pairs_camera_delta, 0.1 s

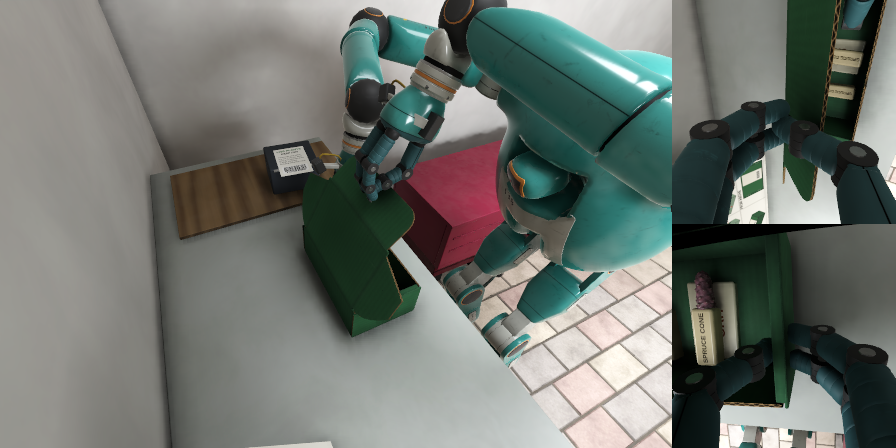R 14 -12 683, -17 85 51, -42 -53 74, 4, tips 0 -12 144, 12 9 146, -12 10 146. L 55 -53 487, -42 76 49, 82 8 57, 0, tips 0 0 142, 12 -4 146, -12 -4 146. Base. Camera 530, 0 -72 -70

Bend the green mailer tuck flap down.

R: position x=+0 y=+0 z=+0 rotation rx=-0.1 ry=+0.2 rz=-0.1 grip=-4 thumb thumb_x=+0 thumb_y=+27 thumb_z=-16 index index_x=+0 index_y=-23 index_z=-12 middle middle_x=+0 middle_y=-21 middle_z=-10 | L: rotation rx=-0.1 ry=-0.1 rz=+0.1 thumb thumb_x=+0 thumb_y=-3 thumb_z=-1 index index_x=+0 index_y=+7 index_z=-3 middle middle_x=+0 middle_y=+7 middle_z=-3 | base forward=+0 left=+0 turn_left=+0.0
